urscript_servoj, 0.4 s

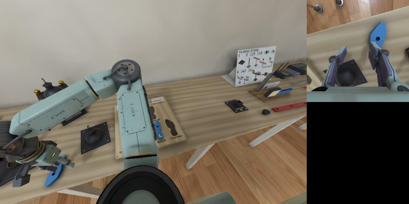R joints 10 108 -90 125 -74 80 -52, 457 315 67, 0 -1 -100, 24 97 -1, 57. Torso joints 599. Base. Camera 235 -21 571, 68 -19 -71, -27 -96 0
servoj([0.1659, 1.8908, -1.5769, 2.1737, -1.3000, 1.3955, -0.9131])
rq_move(134)
set_torso([0.599])
set_base([0.000, 0.000, 0.0000])

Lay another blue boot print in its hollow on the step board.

servoj([-0.0051, 1.8600, -1.6455, 2.0434, -1.3434, 1.3754, -0.8773])
